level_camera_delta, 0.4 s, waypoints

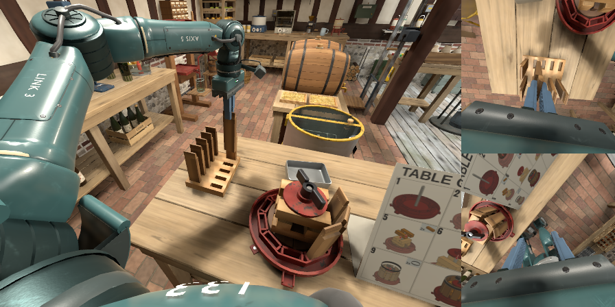R 347 162 31, 1 100 -1, 56 -1 -83, 52. L -4 270 512, 0 100 0, -46 0 -89, 7. Base. Head 29 40. Camera 530, 0 64 76, 100 0 0

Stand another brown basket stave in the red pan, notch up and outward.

R500500500 L529457436500565499493 B500500500
